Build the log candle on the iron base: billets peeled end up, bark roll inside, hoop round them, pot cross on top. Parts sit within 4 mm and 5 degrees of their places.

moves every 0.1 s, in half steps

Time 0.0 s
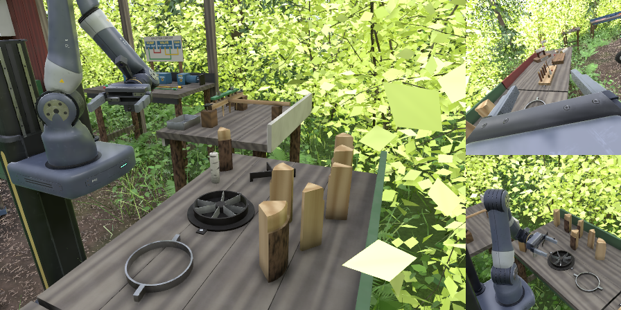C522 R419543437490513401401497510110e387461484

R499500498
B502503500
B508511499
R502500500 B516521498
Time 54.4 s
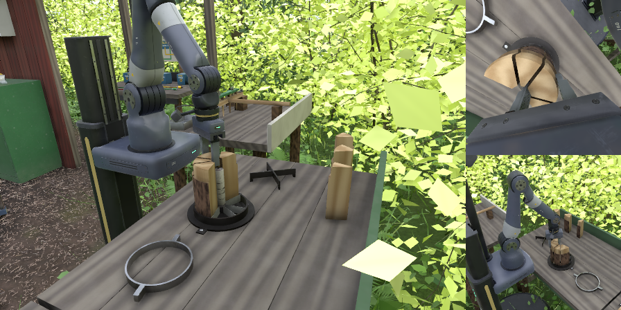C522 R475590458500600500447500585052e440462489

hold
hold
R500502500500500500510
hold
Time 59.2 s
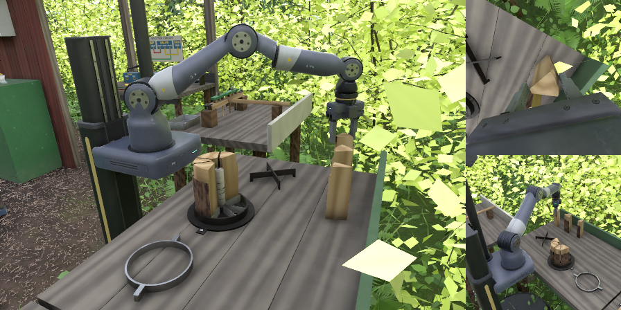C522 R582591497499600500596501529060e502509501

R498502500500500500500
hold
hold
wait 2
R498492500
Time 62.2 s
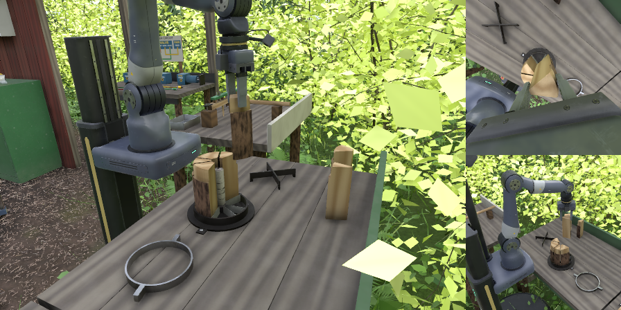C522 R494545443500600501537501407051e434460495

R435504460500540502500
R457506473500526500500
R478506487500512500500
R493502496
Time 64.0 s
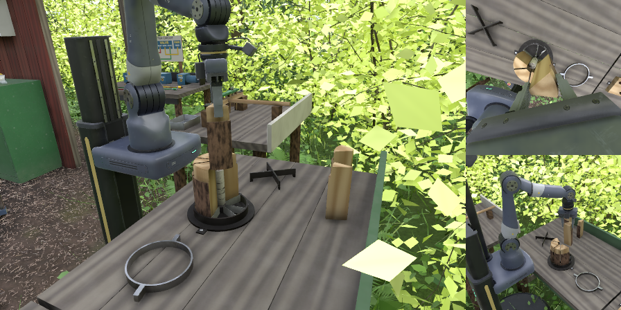C522 R484550438500600501516501401051e431460495

R500564500
R500580500
R498588501
R498590501
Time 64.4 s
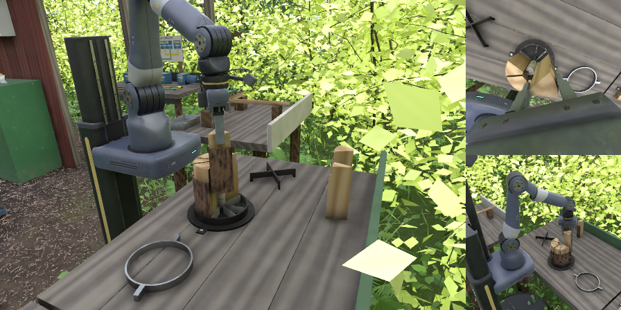C522 R484568438500600501516501401051e436461489

R500582500
R500570500
R498550501
R498528501
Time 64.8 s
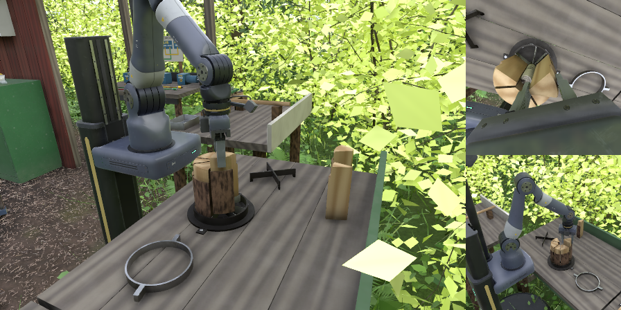C522 R484582438499600501516501401051e443465482

R500510500
R500502500
hold
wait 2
R498500501
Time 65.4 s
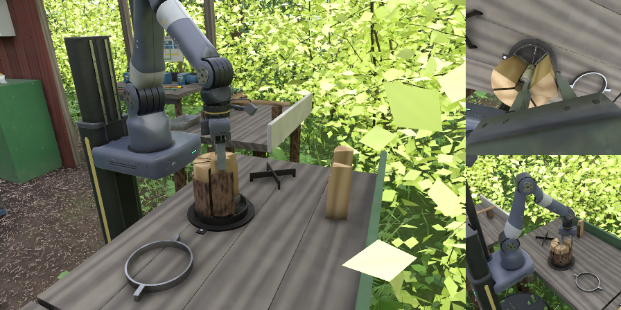C522 R484583438500600501516501401051e444465481

R497502505502498500500
R497506505
R497508503
R498510501
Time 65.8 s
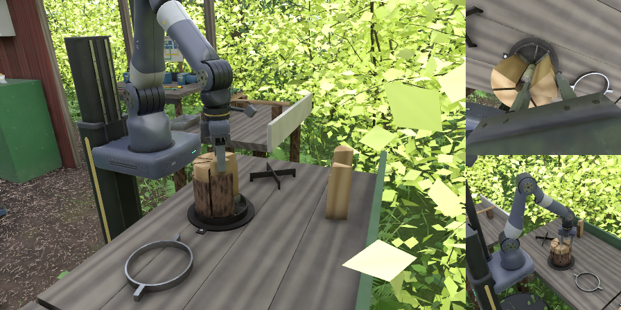C522 R484585439499600502517502401051e444465480

R498510500
R500510500
R500510500
R498510500
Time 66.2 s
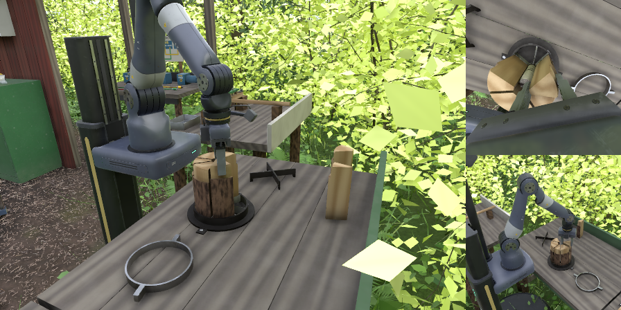C522 R484587438499600502517502401051e446466479

R498510500
R500510500
R500508500
R500506500
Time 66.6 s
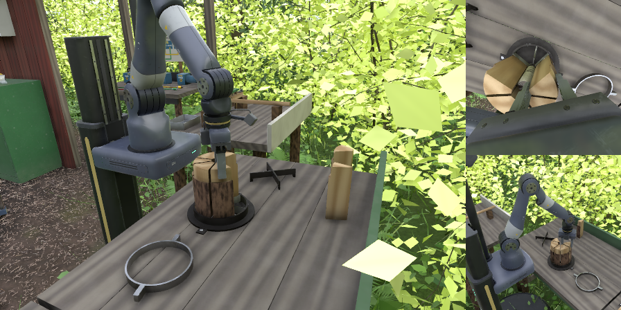C522 R484590438499600502517502401051e447467477

hold
hold
R498500501498500500510
hold
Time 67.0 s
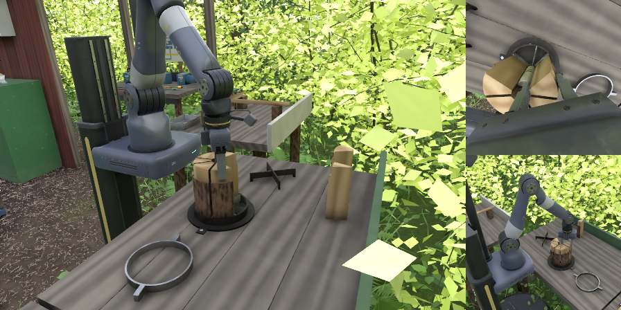C522 R483590439499600501517501401057e447467477

hold
hold
R500496500500500500505
R500484500
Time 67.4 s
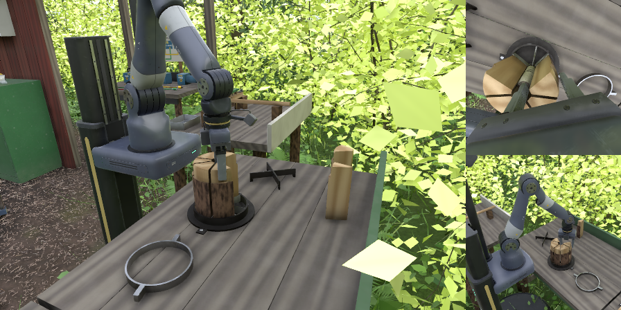C522 R484589438499600501517501401066e447467478

R502466499
R517444498500492500500
R539434499500482500500
R574452499500468500500
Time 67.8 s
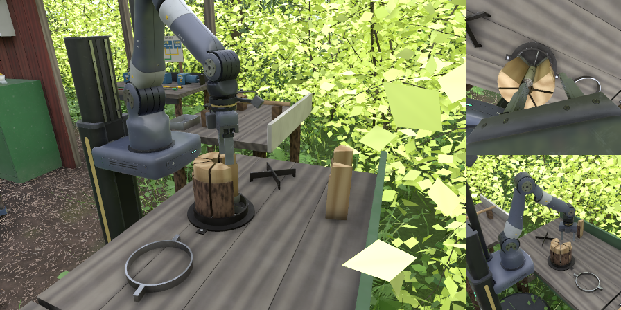C522 R490578438499600501526501403066e444465482

R606480496500458500500
R623498494502454500500
R629500493502452500500
R629500493500454498500
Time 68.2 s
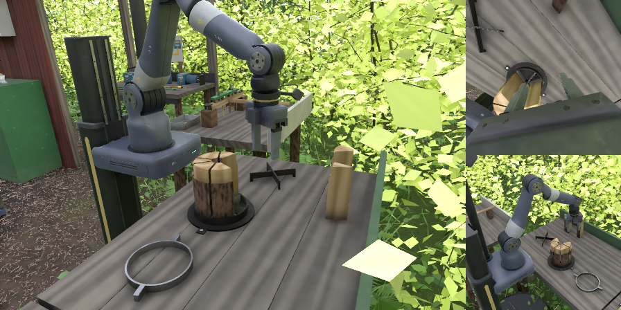C522 R517576437498600501558502418066e458471478

R628502495499456498500
R628506495500456498500
R629510493500458498500
R627514493500460498500
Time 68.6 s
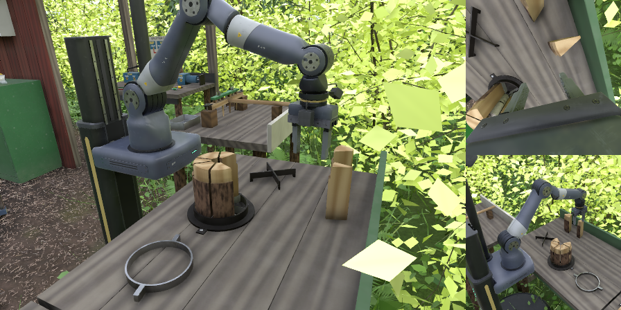C522 R545578436499600501581502441066e476485474

R618516495500464498500
R589518496499474498500
R554516496499484498500
R523508497500492498500
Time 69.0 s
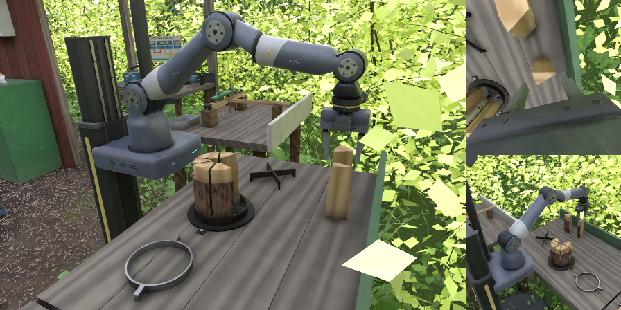C522 R563582435499600501590501457066e489502471

R507504497
hold
R498500500
hold
hold
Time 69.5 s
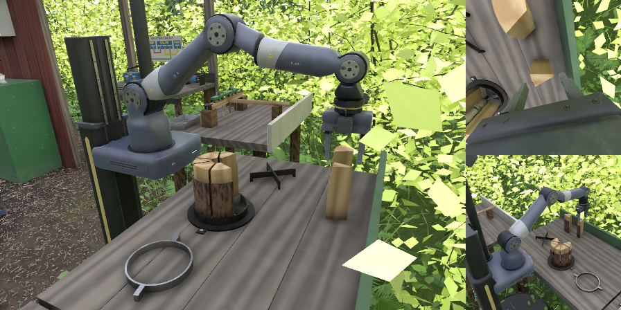C522 R563582435499600501590501457066e490503471

hold
hold
R496498499
hold
hold
R498498501
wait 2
R496506499
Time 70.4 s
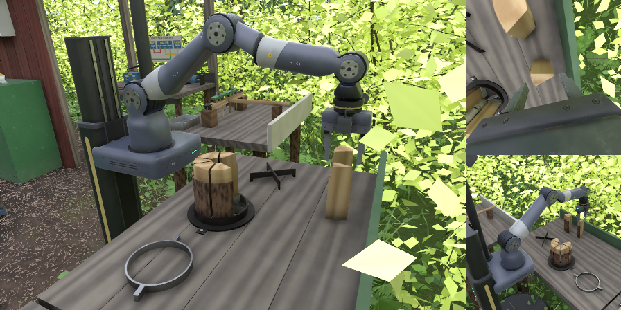C522 R563582435499600501590501457066e490503471

R494516499498500500500
R494528499
R498536501
R498532501
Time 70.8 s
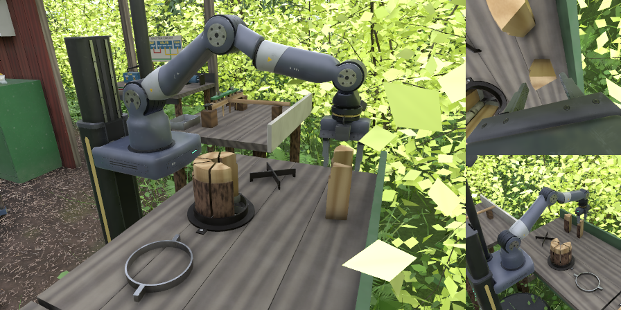C522 R562588435499600500590501457066e491504471

R498520500500500500474
R498510500
hold
hold
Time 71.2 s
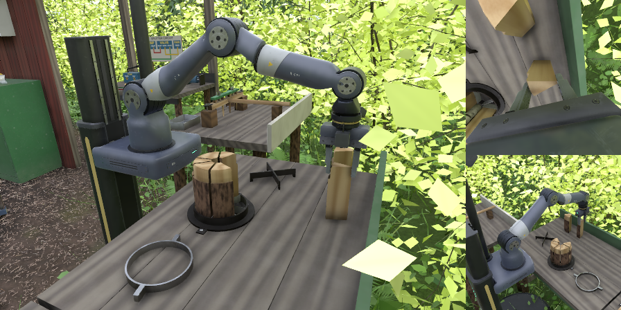C522 R562591435499600500590501457052e491506470

R496496501
R492490500500494500500
R485478501500482500500
R469452503500462500500
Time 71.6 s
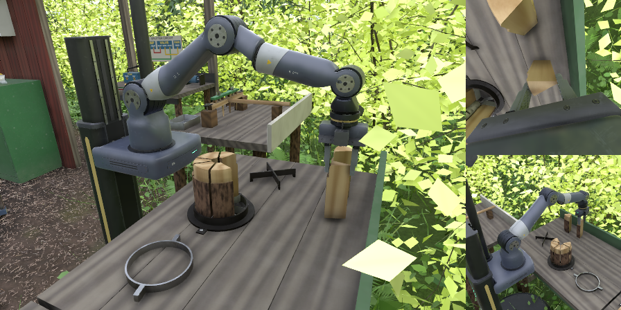C522 R561589435499600500593501462051e490503471

R452426505500442500500
R441410507500430500500
R437406508502426500500
R435406507502422500500
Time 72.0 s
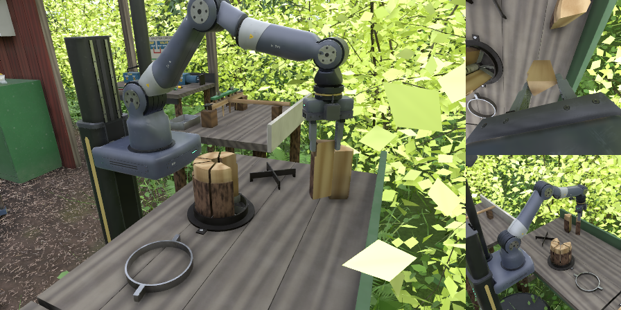C522 R549572436500600501599500511051e479488474

R435404507500422500500
R435404507500422502500
R435408507500424502500
R435420507500422502500
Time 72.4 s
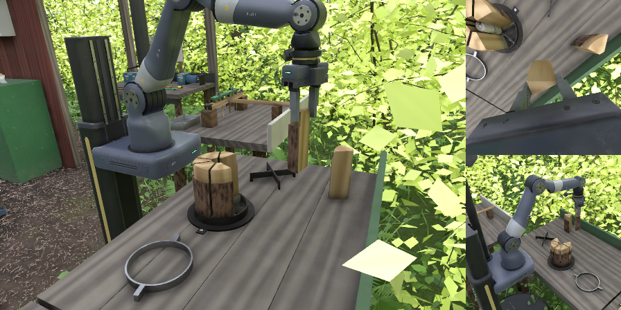C522 R535552438500600501576500565051e465475480

R435438507500422500500
R435464505502422500500
R435484507501424502500
R435496507500424502500
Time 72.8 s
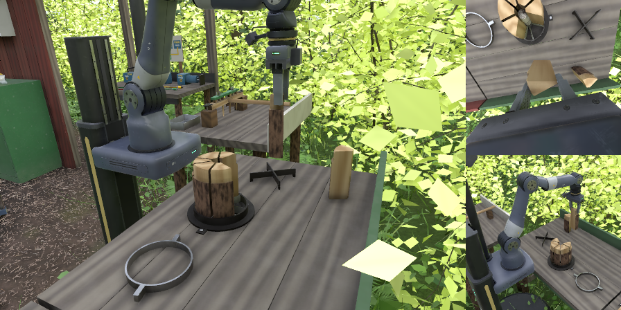C522 R521543439499600501528499596051e453467484

R433498507500424500500
R435498507500424500500
R435498507500426500500
R435498507500426500500
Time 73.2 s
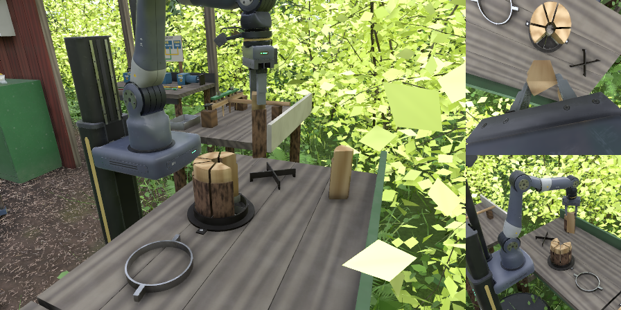C522 R507543441500600501472499596051e443463489

R435500505500426500500
R439506506500430500500
R445512506500440502500
R462514503500458502500
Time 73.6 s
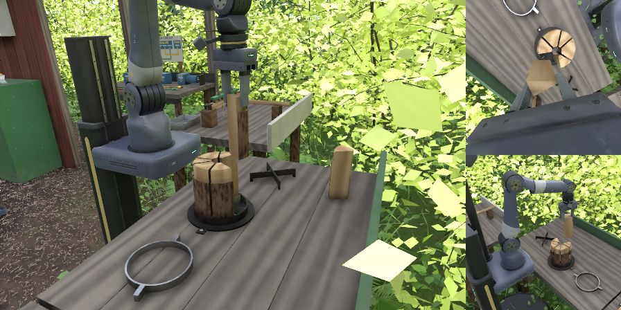C522 R494545442500600501429499570051e435460494

R481512504500476500500
R491508502
hold
hold
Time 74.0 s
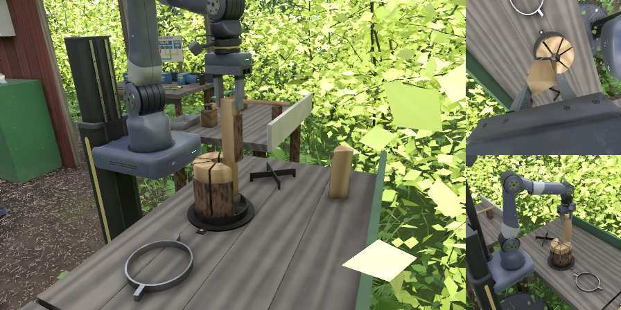C522 R492547443499600501421499562051e433460495

R500498500
hold
hold
R500500500
hold
hold
R500498500
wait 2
R498504500
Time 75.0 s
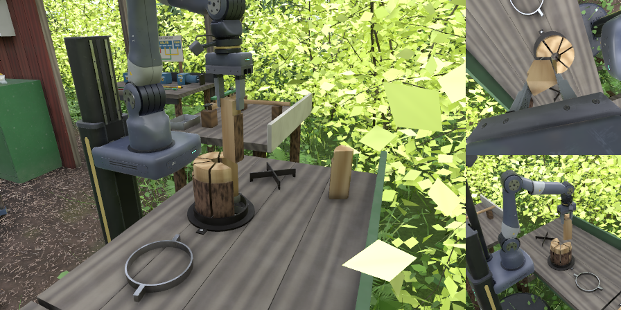C522 R492547443499600501422499562051e434460495

R496514501498498500500
R496534501
R498552501
R498572500
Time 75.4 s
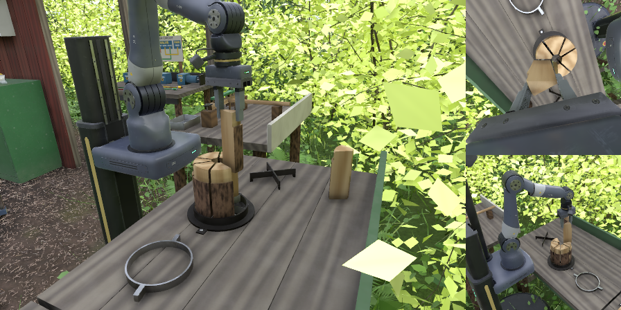C522 R491556443500600500421499561051e435460493

R498584500
R500590500
R500588500
R500578502
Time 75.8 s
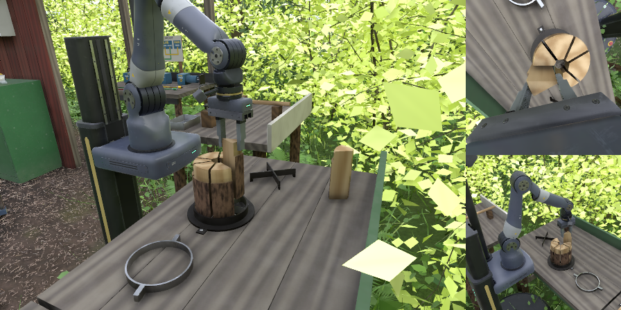C522 R491575443499600501421499562051e442463487

R498560501
R498538501
R498518500
R498506500
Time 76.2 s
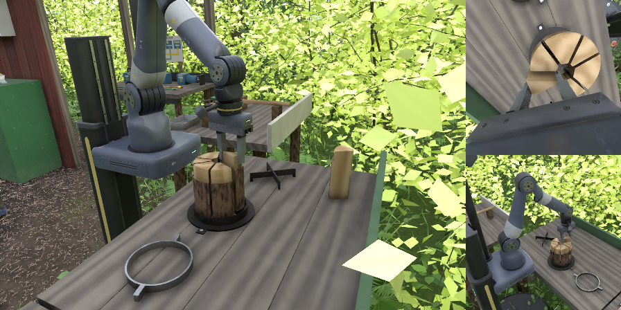C522 R491583443500600500421499562051e447465483

hold
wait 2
R498502501
R498504501502500499500
R496504501
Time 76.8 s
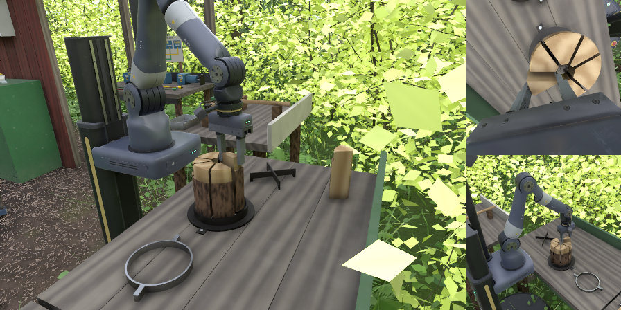C522 R491584443500600501421499562051e447466482

R496504501
R496508501500502500500
R498510501
R498510500
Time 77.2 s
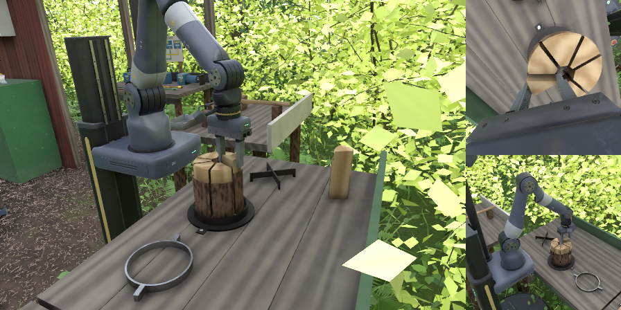C522 R491585443500600502422499562051e448466481

R500508500
R498510500
R498510500
R498510500
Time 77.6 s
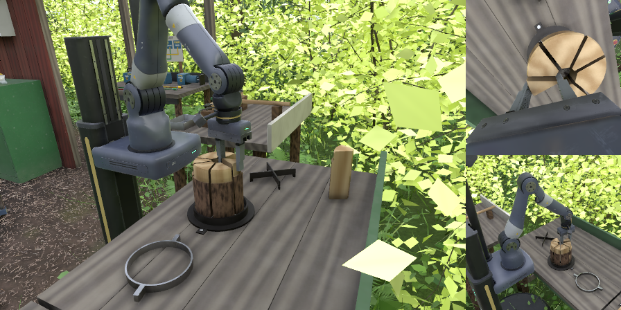C522 R491588443500600502422499562051e449467480

R500510500
R500510500
R500508502
R498504501
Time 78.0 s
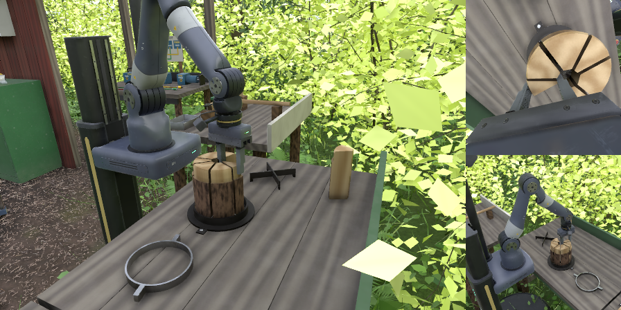C522 R491590443500600501422499562051e450468479

hold
R498502500
hold
R500498500500500500500
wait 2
R498500500
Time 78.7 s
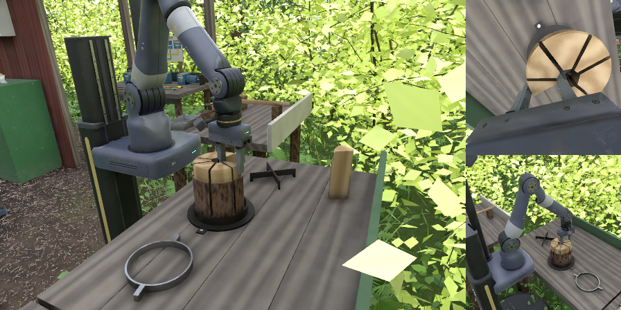C522 R491590443500600501422499562051e450468479

R498500500500500500510
hold
hold
hold
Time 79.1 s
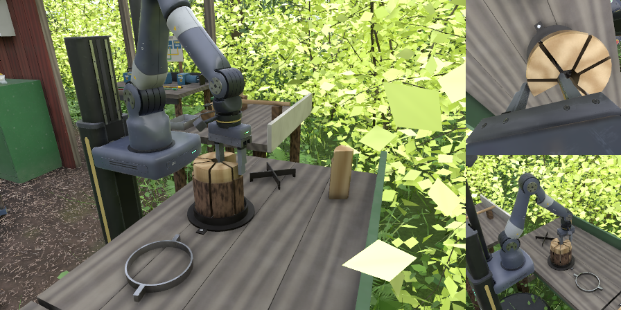C522 R491590443500600501422499562061e450468479

R498498500500500500505
R498488500
R500476500
R511452505500498500500
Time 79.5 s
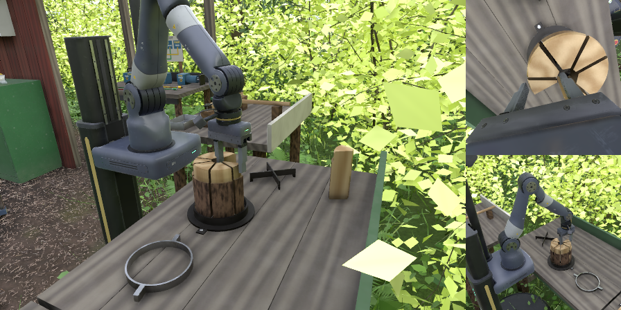C522 R491588443500600501422499562066e449467480

R527432508
R556444517500494500500
R589472525500492500500
R610492530500492500500
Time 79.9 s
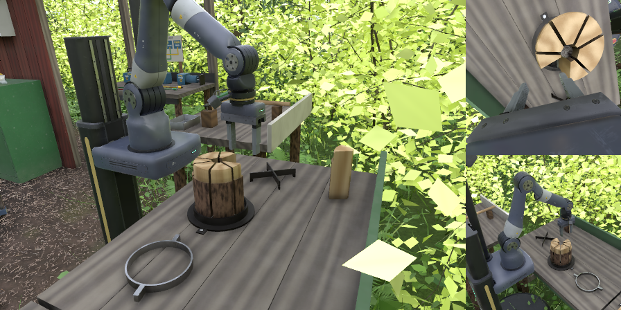C522 R503577446500600501419499559066e450466485

R615498533500492500500
R617500534500494500500
R617500534500496500500
R619500534
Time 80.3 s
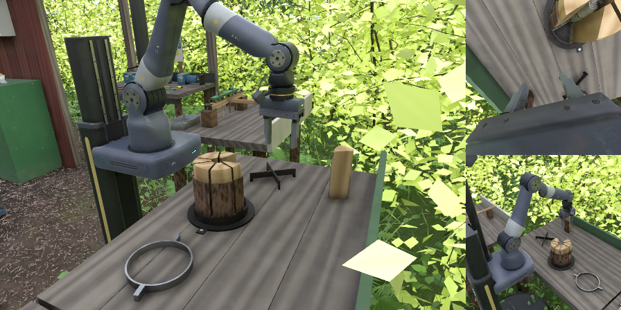C522 R528577453499600501417499555066e465473484

R620500532
R618504532
R618508532500502498500
R614512533500504498500
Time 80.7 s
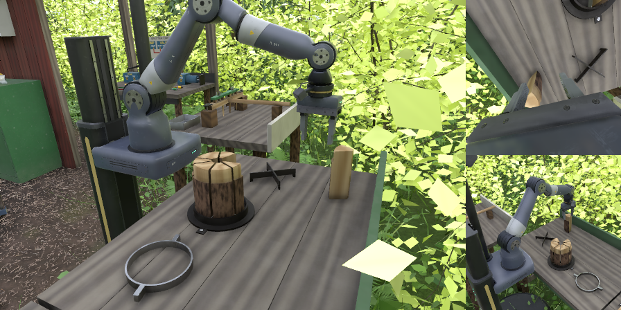C522 R555578461498600501417498555066e482486485

R606516529500504498500
R583518522
R552516514500502498500
R523508505
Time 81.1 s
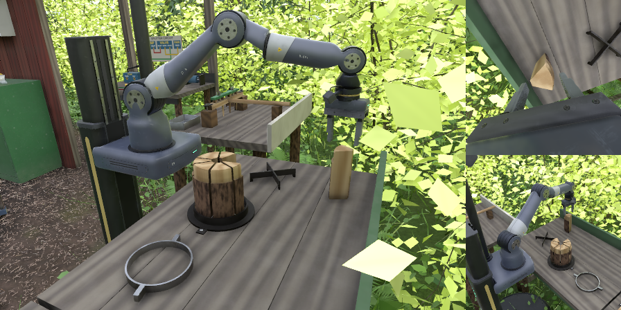C522 R573582466498600501418498557066e495502486

R506504501
hold
hold
hold
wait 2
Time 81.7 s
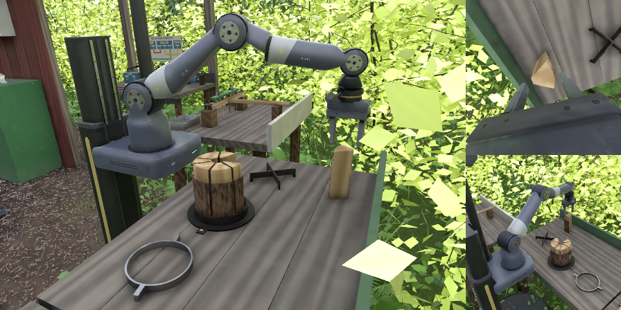C522 R574582466499600501418499557066e496503486

hold
R496498499
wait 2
R497506497
R495516497
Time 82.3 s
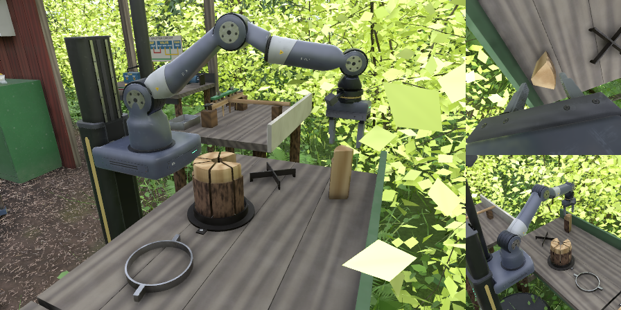C522 R574583466499600501418499557066e496503486

R494528499
R496536499
R498532500
R498520500500500500474
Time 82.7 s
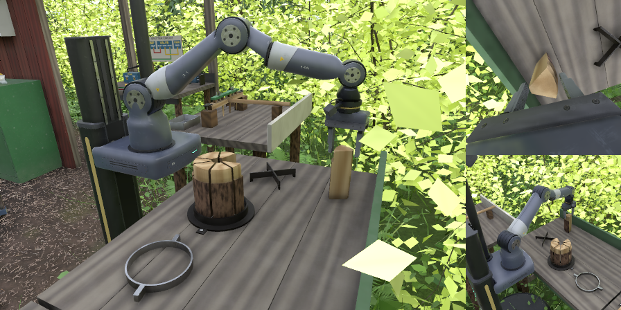C522 R574590466499600501418499557066e497505486

R498508500
R498502500
hold
R496498499500502500500
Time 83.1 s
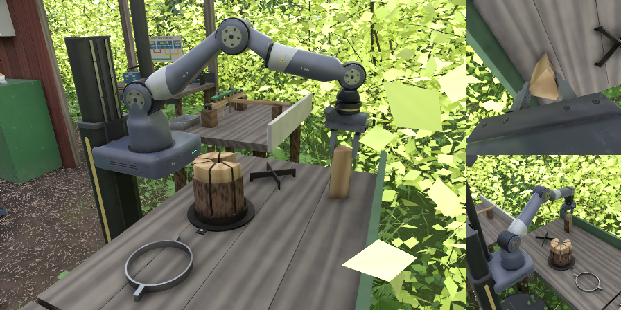C522 R574591466499600501418499558051e497505486

R492490498500506500500
R482478496500512500500
R463448493500526500500
R443416491500544500500
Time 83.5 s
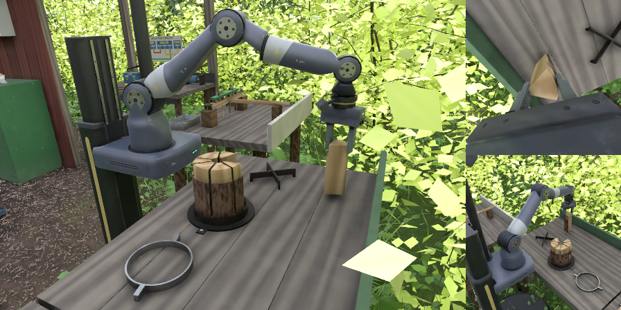C522 R568584465499600501428499569051e494500486

R427394487500556500500
R419390485500562500500
R415386484500566500500
R413386484500568500500
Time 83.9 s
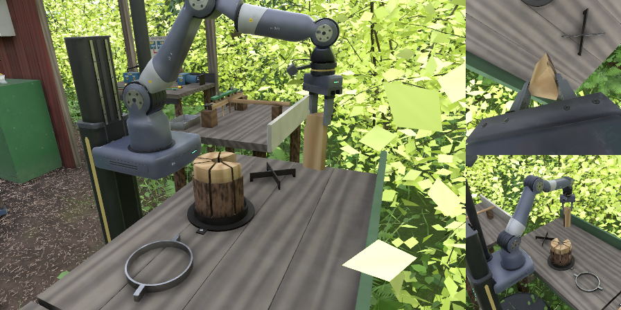C522 R551561462499600501467499594051e477481487

R413392484500568500500
R415406484500568500500
R415434484500570502500
R415464484501570502500
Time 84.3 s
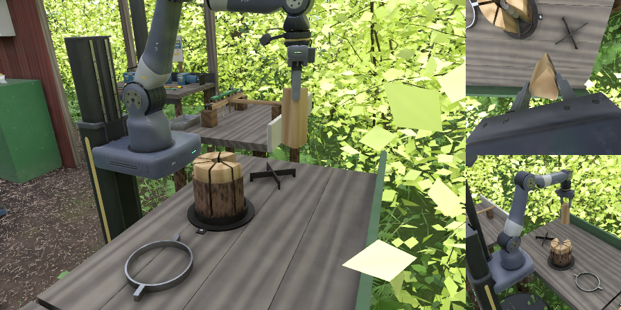C522 R533544458499600500519500598051e460469490

R415484484502568500500
R415494484500568500500
R415498484500570500500
R415498484500572500500
